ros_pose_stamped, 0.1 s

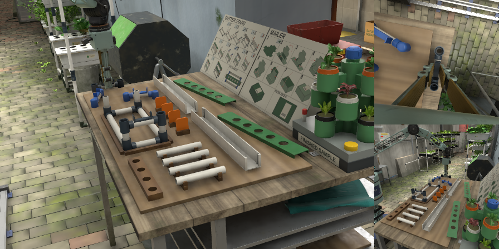R 765 657 37, 0 0 -100, -4 100 0, 20. Base. Camera 476 -1287 628, 29 87 -39, 93 -35 -7
pose: {position: {x: 0.7652, y: 0.6571, z: 0.0375}, orientation: {x: 0.019, y: -1.000, z: 0.000, w: 0.001}}
gripper: {position: 0.0200}
base: {forward: 0.0000, left: 0.0000, turn_left: 0.000}

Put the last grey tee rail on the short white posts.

pose: {position: {x: 0.7653, y: 0.6560, z: 0.0466}, orientation: {x: 0.019, y: -1.000, z: 0.000, w: 0.001}}
gripper: {position: 0.0000}
